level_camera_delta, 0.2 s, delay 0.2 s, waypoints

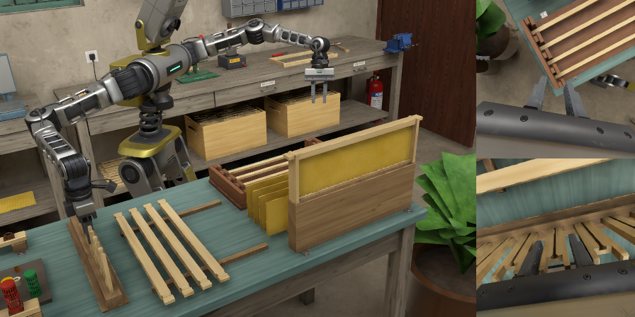R -456 698 1060, 0 100 0, 49 0 -87, 45. L 279 561 1701, -5 96 -29, -98 0 20, 30. Base. Camera 801, -3 42 91, 100 6 0

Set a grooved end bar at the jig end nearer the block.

R500502500500500500460 L500500500 B500500500
